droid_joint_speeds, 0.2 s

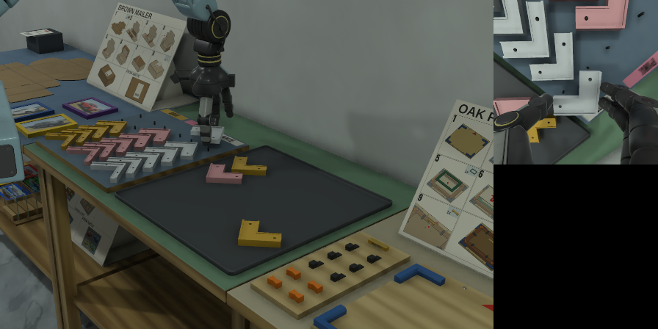R joints -36 50 -7 94 11 35 -36, 677 371 69, 1 3 -100, 53 85 3, 82, tips 0 -53 176, 30 50 178, 0 52 178, -30 113 166. Torso joints 562. Base. Camera 117 -1204 693, 36 85 -40, 92 -39 1

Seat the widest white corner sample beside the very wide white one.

[0.03, 0.01, 0.04, -0.02, -0.01, 0.00, -0.08, 0.56, 0.000, 0.000, 0.000, 0.000, 0.000, 0.000, 0.000, 0.000, 0.000, 0.000, 0.000, 0.000, 0.000, 0.000, 0.000, 0.00]
